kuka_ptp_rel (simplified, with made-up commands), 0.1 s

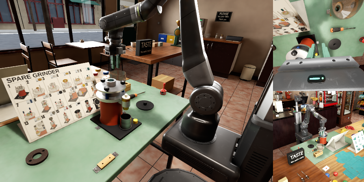R joints -10 31 76 1 73 15, 572 29 265, 0 1 -100, -8 -100 -1, 22. Torso joints 407. Base. Camera -53 606 515, 56 -71 -43, -77 -64 5

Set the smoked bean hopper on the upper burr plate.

PTP_REL {A1 1.69, A2 3.07, A3 -4.10, A4 -0.09, A5 1.29, A6 -2.30}
